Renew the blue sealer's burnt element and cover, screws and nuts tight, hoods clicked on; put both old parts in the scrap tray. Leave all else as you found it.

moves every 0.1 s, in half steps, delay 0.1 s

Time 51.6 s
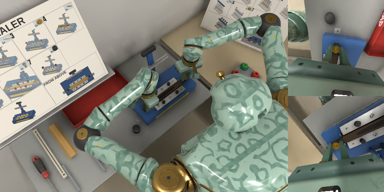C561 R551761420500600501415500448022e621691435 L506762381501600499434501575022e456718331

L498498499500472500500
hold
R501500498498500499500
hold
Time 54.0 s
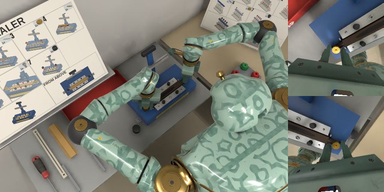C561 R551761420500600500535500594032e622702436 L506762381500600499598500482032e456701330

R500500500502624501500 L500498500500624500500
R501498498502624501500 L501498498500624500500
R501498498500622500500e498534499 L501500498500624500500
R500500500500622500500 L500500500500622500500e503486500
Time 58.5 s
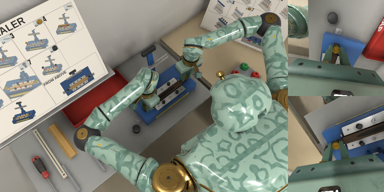C561 R551761420500600501420500440022e621690434 L506761381500600499427501568022e457719331

hold
hold
R503500497500500500510 L500498500502502501510
hold
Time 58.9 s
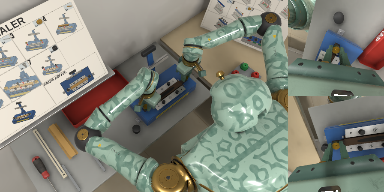C561 R551761420500600501429500430022e620689434 L506761381500600499418501558022e457720331

R501500498 L501500498500502500500
hold
R498498499500508500500 L498500499500508500500
R498498499500550500500 L498498499500550500500
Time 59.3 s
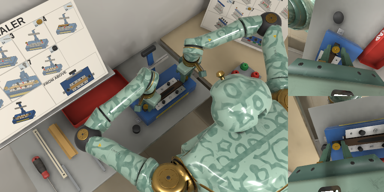C561 R551761420500600501429500430032e621690434 L506761381500600499419500558032e457720331

R500498500500596500500 L501498498500596500500
R500498500500620500500 L503498500500620500500
R501500498500624500500 L501498498500624500500
R501500498500624500500 L501498498500624500500
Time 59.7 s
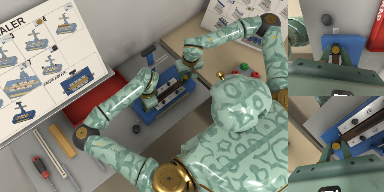C561 R551761420500600500402500479032e621692435 L506761381500600499463501593032e456715330

R501500498500624500500 L501500498500624500500
R500498500500624500500 L500500500500624500500
R500498500500622500500 L500498500500622500500
R500500500500622500500 L500498500500622500500
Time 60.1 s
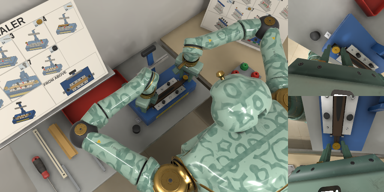C561 R551761420500600500423500564032e621696436 L506762381500600499550501587032e455708330

R501500498501624498500 L501498498500624500500
R501500498500624500500 L501498498500624500500
R500498500500624500500 L500498500500624500500
R500500500500624500500 L500498500498624499500
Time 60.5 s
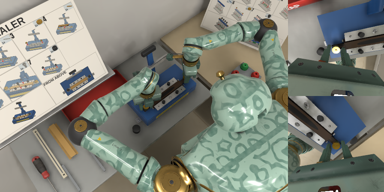C561 R551761420500600500502500600032e622700436 L506761381500600499599500515032e456701330

R501500498501624498500 L501498498498624499500
R501498498501622498500 L501500498500624500500
R500498500500622500500 L500498500501622498500
R500500500500624500500 L500498500500622500500
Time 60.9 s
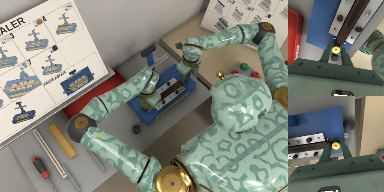C561 R551761420500600500579500561032e622705436 L506761381500600499573499432032e456696330

R500500500501624498500e496534499 L500498500500624500500
R500498497501622498500 L501500498500624500500
R500500497500624500500 L501500498498624499500
R500500500500624500500 L500498497500624500500
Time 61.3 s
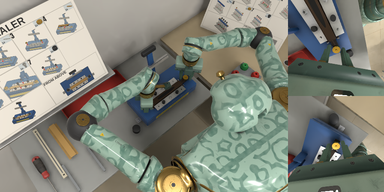C561 R551761420500600500597500476032e622712436 L506761381500600499493499400032e457691330

R500500500500624500500 L500498500500624500500
R501498498501622498500 L500498500500624500500
R501498498501614498500 L501500498500614500500
R500500500500574500500 L501498498500574500500
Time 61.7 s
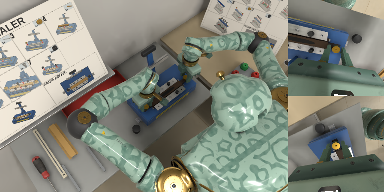C561 R551761420500600500542500409032e621718436 L506761381500600499417500444032e458688330

hold
R501500498500504500500
R501498498 L500500500500500500500
hold
hold
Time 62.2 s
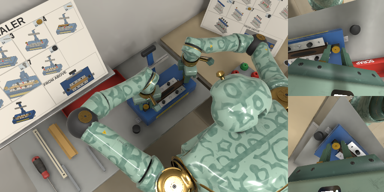C561 R551761420500600500510500400032e620720435 L506761381500600499404500473032e459686330

R500500500500500500468 L501500498500500500468
hold
hold
hold
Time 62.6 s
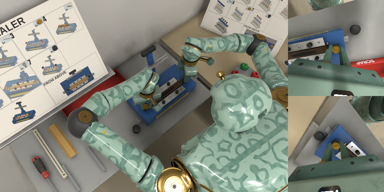C561 R551761420500600500510500400023e620720435 L506761381500600499404500474023e459686331

R500498500502492501500 L500498497500492500500
R500498500502450501500 L500498497500450500500
R500498500500404500500 L500498497500404500500
R500498500500380500500 L501498498500380500500
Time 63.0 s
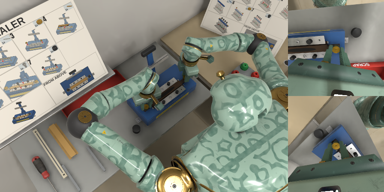C561 R551761420500600500533500405023e621719435 L506761381500600499412500452023e459687330

R501498498500376500500 L501498498500376500500
R501498498502376501500 L501498498500376500500
R501500498502376501500 L501498498500376500500
R501500498500376500500 L501498498500376500500
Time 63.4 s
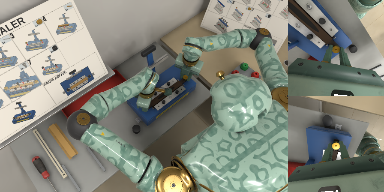C561 R551761420500600500594500467023e622713436 L506761381500600499483499402023e458690330

R501500498500376500500 L500498500500376500500e493530499
R501500498500376500500 L500498500500376500500
R501500498500376500500 L500498500501376498500
R501500498500378500500 L502498501502376501500
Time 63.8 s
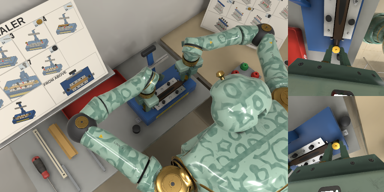C561 R551761420500600500585500553023e622707436 L506761381500600499566499425023e456696330

R501500498500376500500 L502498501502376501500
R501500498500376500500 L500498500500376500500
R501500498500376500500 L500498500500376500500
R501500498500376500500 L500498500500376500500
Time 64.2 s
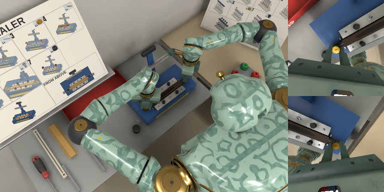C561 R551761420500600500511500599023e622701436 L506761381500600499600500505022e456701330

R501500498500376500500 L500498500502376501500
R501500498500378500500 L500498500502376501500
R501500498500376500500 L500500500500376500500
R501500498500376500500 L500500500500376500500
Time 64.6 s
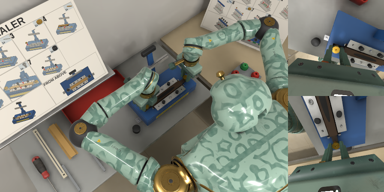C561 R551761420500600501430500571023e621696436 L506761381500600500558500581022e455706330

R501500498498376499500 L500500500500376500500
R501500498498378499500 L500500500500376500500
R501500498499376502500 L500500500500376500500
R501500498499376502500 L500500500499376502500
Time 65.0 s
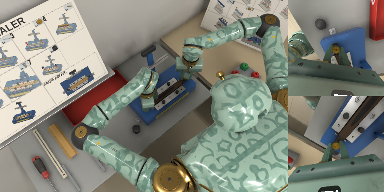C561 R551761420500600500401500489023e621692435 L506761381501600499472501596022e455713330

R501498498500384500500 L500498500499386502500
R501494498501426498500 L500494500500428500500
R501492498500472500500 L500492500500472500500
R501492498 L500492500
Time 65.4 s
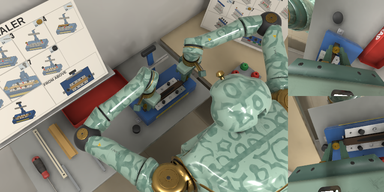C561 R551760420500600501429501430022e621689434 L506761381501600499419501559022e457719331

hold
hold
hold
R501480498 L500484497502504501500
R501466498 L500470497502510501500
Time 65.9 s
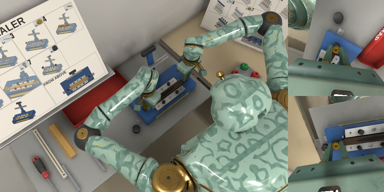C561 R551760420500600500429500430022e621689434 L506760381500600499419501558022e457718331

R505468494 L502466494500530500500
R510482490 L506472489500554500500
R521500487 L508486484501572498500
R528512484 L512498479501580498500
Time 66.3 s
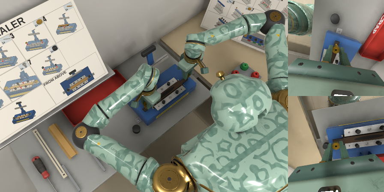C561 R552754419500600500429500430022e622686433 L507754380500600499433500574022e456713331

R530518486 L512506476500584500500
R525518489 L509508476500586500500
R516524493 L505514478500586500500
R508530496 L501522480500582500500
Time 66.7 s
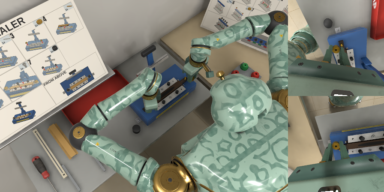C561 R558757417500600500429500430022e627688434 L509755376501600500487500599022e454709329

R504528498 L499530486500566500500
R502520501 L499536492500548500500
R500510500 L501532496500526500500
R500502500500500500510 L501522498
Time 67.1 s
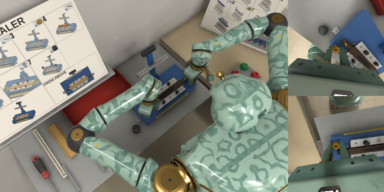C561 R559763416500600500429500430022e627691435 L509761373501600499535500593022e453710326

L501510498
hold
L500500500
L500500500502500501510
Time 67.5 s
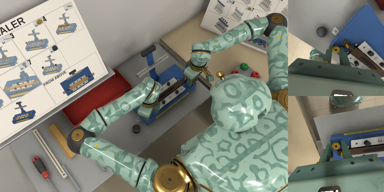C561 R559764416500600500429500430032e627691435 L509764373501600499539500592022e453711326

hold
hold
hold
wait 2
R501478498 L500484497
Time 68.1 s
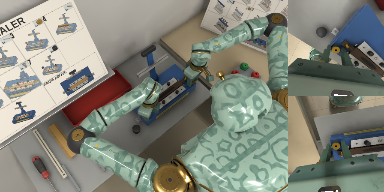C561 R559763416500600500429500430032e627691435 L509764373500600500539500592032e453711326

R504456498500504500500 L495468496500504500500
R513438500500514500500 L486466489501510498500
R523432501501522498514 L474474478503514500500
R529424503501530498500 L451486468504516501500
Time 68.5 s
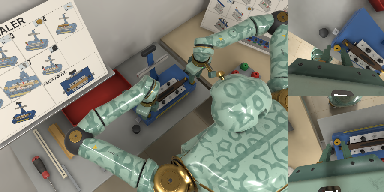C561 R560754417500600500424500435032e629687434 L507759371501600501543499590032e452708325

R534422502500532500500 L433494458504514501514
R528438500500526500500 L419500451505512504500
R520460501501518498500 L410504449505510507500
R510480500 L406508448504510508500
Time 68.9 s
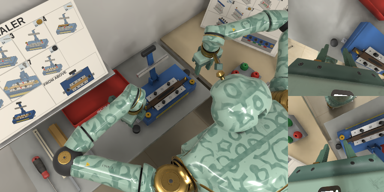C561 R566740417500600501413500451046e638681431 L492758363500600505552496585046e446706308

L404510450502508507500
R500498500 L406510448502508507500
L406510448504508508500
L406510448504508508500
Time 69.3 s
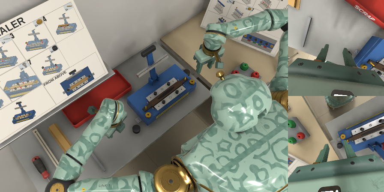C561 R567738417500600501412501453046e639680430 L472760352496600507558497582046e445706285

L406510448504508508500
L404508450502510507500
L403508448502510507500
L404508450504510508500
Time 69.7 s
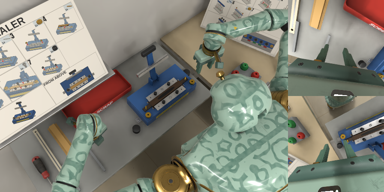C561 R567738417500600501412501453046e638680430 L452762341492599510564497577046e449707266

L406508448504508508500
L406506448504508508500
L406508448502510507500
L407508449502510507500
